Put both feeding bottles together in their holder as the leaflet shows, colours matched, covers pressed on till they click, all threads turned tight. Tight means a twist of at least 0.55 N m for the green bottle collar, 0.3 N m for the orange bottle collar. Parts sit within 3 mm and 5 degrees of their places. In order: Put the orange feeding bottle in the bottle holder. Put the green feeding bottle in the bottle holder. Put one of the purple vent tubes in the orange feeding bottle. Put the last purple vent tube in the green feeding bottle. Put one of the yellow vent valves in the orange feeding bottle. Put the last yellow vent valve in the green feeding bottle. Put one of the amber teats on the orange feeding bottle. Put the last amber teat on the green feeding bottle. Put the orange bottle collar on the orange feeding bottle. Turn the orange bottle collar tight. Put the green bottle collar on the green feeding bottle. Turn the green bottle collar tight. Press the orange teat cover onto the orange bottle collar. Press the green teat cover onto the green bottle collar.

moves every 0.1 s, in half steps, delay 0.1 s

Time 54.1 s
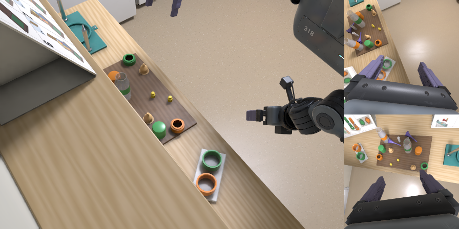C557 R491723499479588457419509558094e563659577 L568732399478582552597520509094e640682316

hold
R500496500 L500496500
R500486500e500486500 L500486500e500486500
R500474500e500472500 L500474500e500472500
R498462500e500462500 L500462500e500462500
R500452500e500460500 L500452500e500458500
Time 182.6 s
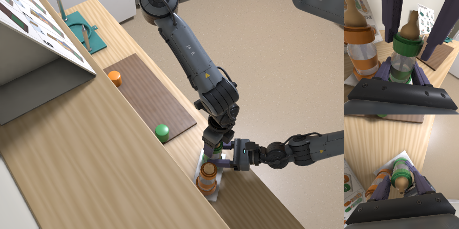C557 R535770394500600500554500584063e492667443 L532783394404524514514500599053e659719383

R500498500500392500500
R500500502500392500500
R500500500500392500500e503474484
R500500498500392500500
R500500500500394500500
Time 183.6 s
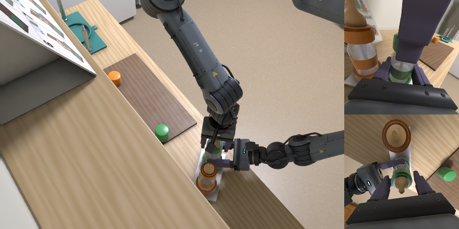C557 R535769394500600500400500507063e494654435 L532783394404524514514500599053e659719383

R498502502500392500500e498502504
R500500500500392500500e500500500
R500500500500392500500e500500500
R500500500500392500500e500500500
R500500500500392500500e500498500
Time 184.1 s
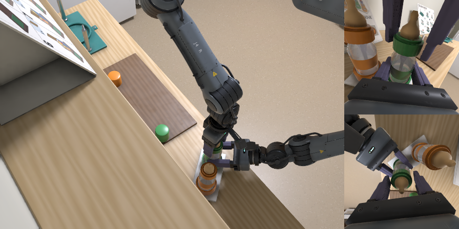C557 R535769394500600500443500418063e494654435 L532783394404524514514500599053e659720383

R500500500500392500500
R500500500500400500500
R500498500500438500500
hold
hold
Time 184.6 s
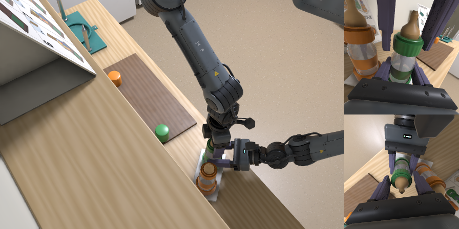C557 R535769394500600500518500402063e495651433 L532783394404524514514500599053e659719383

R500502500500500500460
R500502500500500500460
R500500500500500500460
hold
R500500500500500500460
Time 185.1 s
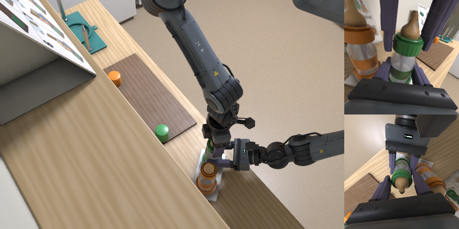C557 R535769394500600500519500402052e495651433 L532783394404524514514500599053e659719383

R500500500500500500490
R500500500500500500490
R500500500500500500490
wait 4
R500500500500548500500
R500500500500594500500
R500502500500608500500
R500502498500608500500
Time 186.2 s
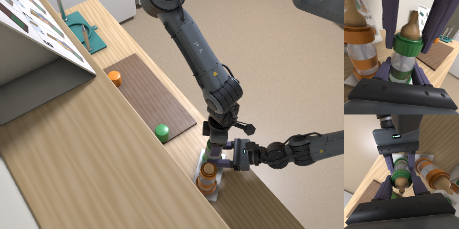C557 R535769394500600500483500401050e494654435 L532783394404524514514500599053e659719383

R500500498500608500500e495524514
R500500498498608500500
R500502498498608500500
R500502498500608500500
R500500498500610500500e497518512
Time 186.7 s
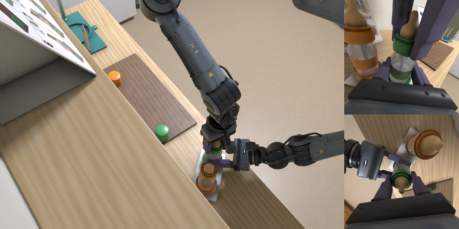C557 R535770394500600500407500464050e492661440 L532783394404524514514500599053e659719383

R500500498498610500500
R500502498498608500500
R500502498500608502500
R498500498500610502500
R498500500498610502500
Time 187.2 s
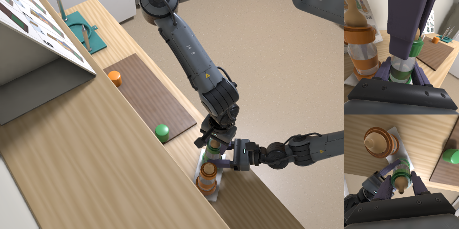C557 R535770394500600500422500562050e492668443 L532783394404524514514500599053e659719383

R498502500498608502500e501516508
R498502498500608502500
R498500498500610500500
R498500500500610502500
R498502500500608502500e502502498
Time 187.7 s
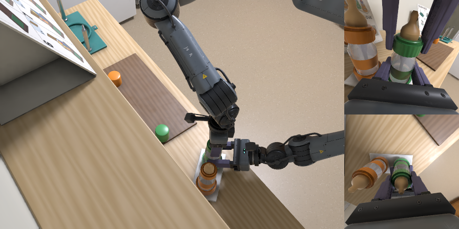C557 R535770394500600500515500599050e492673446 L532783394404524514514500599053e659719383

R498502500500608502500e500496496
R498500500500608502500e500496496
R500502500500606502500e500496496
R498502500500594500500
R498500500500574500500
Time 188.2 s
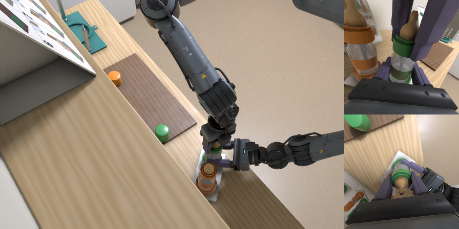C557 R535770394500600500592500539050e492674447 L532783394404524514514500599053e659719383

R500500500500542500500
hold
hold
R500500500500544502500e499484488
R500500500500580500500
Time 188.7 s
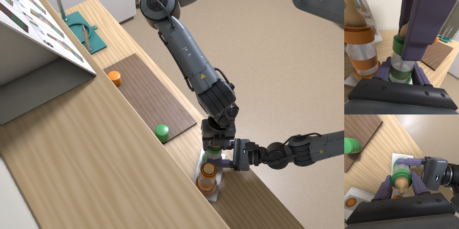C557 R535770394500600500600500505050e492675448 L532783394404524514515500599053e659719382

R498500500500558500500
R498500500500526500500
hold
hold
R498502498502510500516 L498500498500490500513
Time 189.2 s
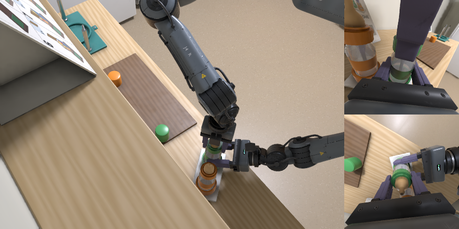C557 R535770394500600500596500471050e492674447 L532783395405524518518500598053e658719381

hold
hold
hold
hold
R502500502 L500500498
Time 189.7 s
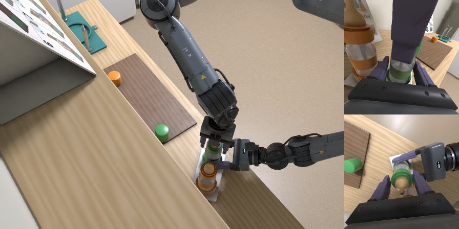C557 R535770394500600501594500467066e492675447 L532784395404524515515500599066e659719382

R500486502 L514496495
R498460504498498502500e488464497 L539488491
R491440509498494502508e478430496 L564476481500500500500
R478434524500488502500e473420508 L579462472500502502500
R460440543499476506500e469424530 L585452467
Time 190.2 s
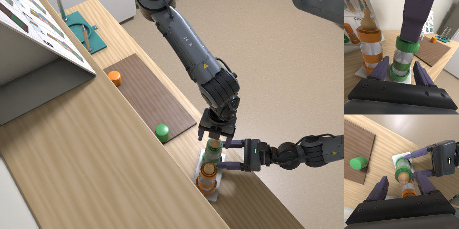C557 R533761396499600499595501470074e490667447 L542779392404524514514500599066e668718379

R445452562499462510500e467438553 L587448465500504504500
R434466573501450514500e468456572 L585448463
R429480576501444516500e473470582 L584446459502502504500
R429494578502442518500e477482588 L582446461502502504500
R427504578504440518500 L581448463
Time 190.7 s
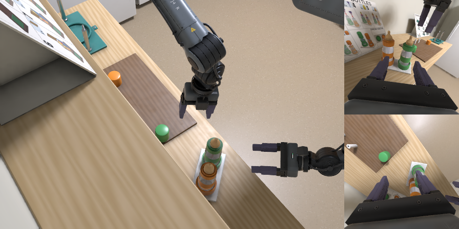C557 R516750414488599496598513512074e481651463 L566765381404522515516500599066e693707368

R427508576506440519500 L571454466500502502500
R429514576508442521500 L554464474
R427520578510442521500 L531478485
R427522576512442521500 L512492495
R427524576512442521500
